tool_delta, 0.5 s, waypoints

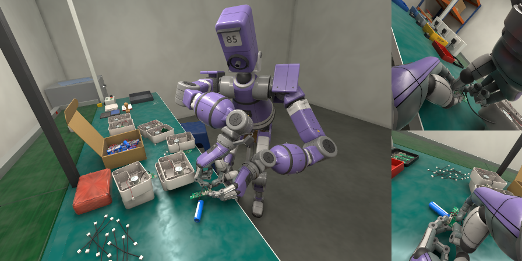R 7 430 454, -3 96 -27, -99 -6 -11, 0, tips 18 36 106, 18 58 108, 6 43 74, -10 40 66. L 9 437 457, -99 17 0, 1 7 100, 8, tips 14 -43 123, 15 -77 126, 4 -55 124, -10 -40 66. Camera 479, -4 45 89, 100 9 0

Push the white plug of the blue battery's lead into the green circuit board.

R501499502500500500501t500501500i499500500m500500500r500500500 L500500500500500500492t499496498i500505500m500500500r500500499
